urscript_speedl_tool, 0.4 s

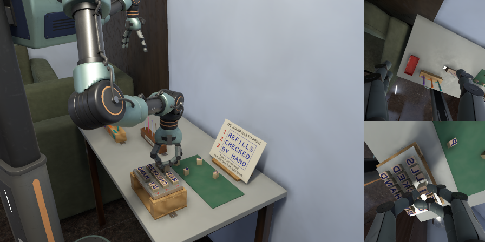R -54 605 887, -6 100 -2, 99 6 13, 2, tips 0 -18 145, 12 12 145, -12 -12 128. L -242 358 1581, 0 100 0, 78 0 -62, 126, tips 0 75 145, 12 -74 147, -12 -74 147. Base. Camera 733, 0 44 90, 100 1 0

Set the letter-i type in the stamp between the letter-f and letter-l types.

speedl(in_tool([0.001, 0.002, 0.040, 0.00, 0.00, -0.01]), a=5) # right
rq_move(254) # right
set_thumb([0.000, 0.000, 0.000]) # right
set_index([0.000, 0.000, 0.000]) # right
set_middle([0.000, 0.000, 0.000]) # right
speedl(in_tool([0.000, 0.000, 0.000, 0.00, 0.00, 0.00]), a=5) # left
rq_move(0) # left
set_thumb([0.000, 0.000, 0.000]) # left
set_index([0.000, 0.000, 0.000]) # left
set_middle([0.000, 0.000, 0.000]) # left
set_base([0.000, 0.000, 0.000])
